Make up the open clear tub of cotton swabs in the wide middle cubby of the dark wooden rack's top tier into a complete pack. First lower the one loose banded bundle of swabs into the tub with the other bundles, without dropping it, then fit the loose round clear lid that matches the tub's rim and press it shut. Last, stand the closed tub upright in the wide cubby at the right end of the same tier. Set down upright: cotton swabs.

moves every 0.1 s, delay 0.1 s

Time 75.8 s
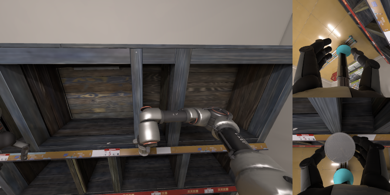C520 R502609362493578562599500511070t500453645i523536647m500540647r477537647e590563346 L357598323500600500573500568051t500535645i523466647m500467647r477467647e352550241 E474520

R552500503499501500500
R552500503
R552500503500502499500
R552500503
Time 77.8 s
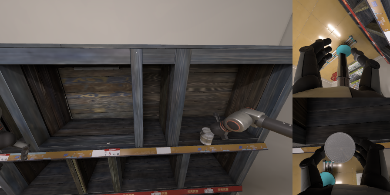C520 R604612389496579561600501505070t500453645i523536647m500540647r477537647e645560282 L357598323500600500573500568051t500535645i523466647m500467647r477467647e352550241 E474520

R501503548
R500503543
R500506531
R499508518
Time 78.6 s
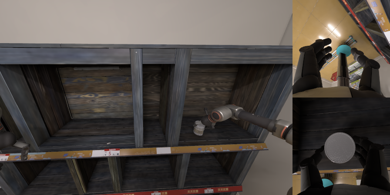C520 R605617412497578562600500505070t500453645i523536647m500540647r477537647e639562300 L357598323500600500573500568051t500535645i523466647m500467647r477467647e352550241 E474520

hold
hold
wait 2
Rt500505500i500497500m500498500r500497500
Rt500501500i500500501m500500501r500500501
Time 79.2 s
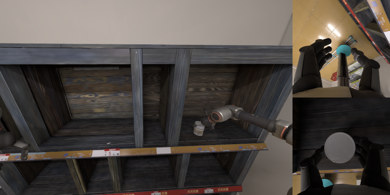C520 R605617412497578562600500505073t500452645i523538647m500542647r477538647e639562300 L357598323500600500573500568051t500535645i523466647m500467647r477467647e352550241 E474520

Rt500499500i500501500m500501500r500501500
Rt500498500i500501500m500502500r500502500
Rt500498500i500502499
Rt500497500i500503500m500503500r500503500
Rt500492500i500513500m500509500r500512500
Rt500491500i500515500m500511500r500515500
Rt500494500
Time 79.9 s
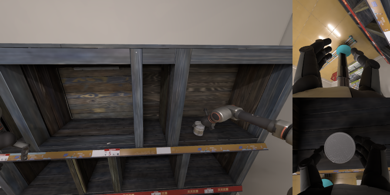C520 R605618412497578562600500505086t500446645i523548647m500549647r477548647e639562300 L357598323500600500573500568051t500535645i523466647m500467647r477467647e352550241 E474520

Rt500498500
Rt500501500
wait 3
R500494497t500497500i500502500m500502500r500502500
R500485491
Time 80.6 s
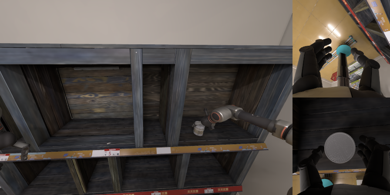C520 R605617411497578562600500505091t500445645i523554647m500554647r477554647e639562299 L357598323500600500573500568051t500535645i523466647m500467647r477467647e352550241 E474520

R501477483i500502500
R502474477
R502476470
R502480462e511499468
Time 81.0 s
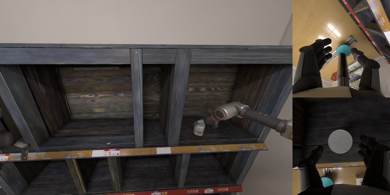C520 R606607403497578562600500505095t500442645i523555647m500555647r477556647e643560290 L357598323500600500573500568051t500535645i523466647m500467647r477467647e352550241 E474520

R502486456e511500461
R502490453e510497457
R502492458e507497462
R502494469e504500472
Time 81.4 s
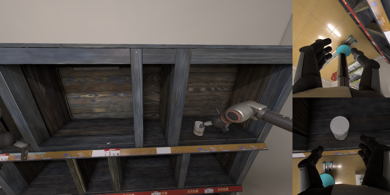C520 R607601384497578562600500504095t500442645i523556647m500555647r477556647e647559272 L357598323500600500573500568051t500535645i523466647m500467647r477467647e352550241 E474520

R501497481
hold
hold
R500501501499500500500
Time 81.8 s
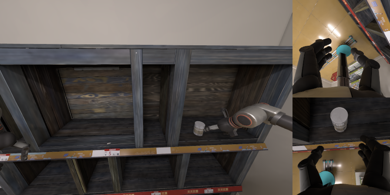C520 R607600377497578562600500505095t500442645i523556647m500555647r477556647e648560268 L357598323500600500573500568051t500535645i523466647m500467647r477467647e352550241 E474520

hold
hold
hold
hold
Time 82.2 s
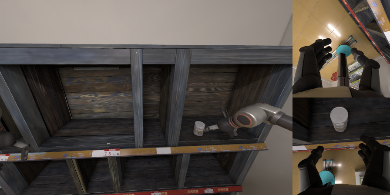C520 R607600377497579562600500505095t500442645i523556647m500555647r477556647e648559268 L357598323500600500573500568051t500535645i523466647m500467647r477467647e352550241 E474520

hold
hold
hold
hold
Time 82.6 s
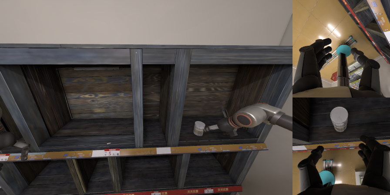C520 R607601377497579562600500505095t500442645i523556647m500555647r477556647e648559268 L357598323500600500573500568051t500535645i523466647m500467647r477467647e352550241 E474520

hold
hold
hold
hold
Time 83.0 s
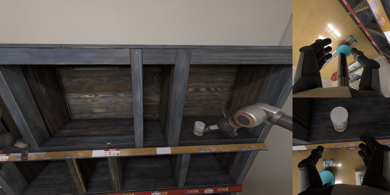C520 R607600377497579562600500505095t500442645i523556647m500555647r477556647e648559268 L357598323500600500573500568051t500535645i523466647m500467647r477467647e352550241 E474520

hold
hold
hold
hold
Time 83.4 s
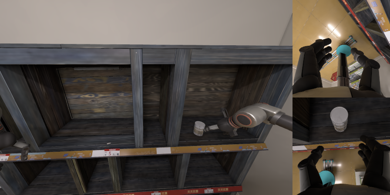C520 R607600377497579562600500505095t500442645i523556647m500555647r477556647e648559268 L357598323500600500573500568051t500535645i523466647m500467647r477467647e352550241 E474520

done
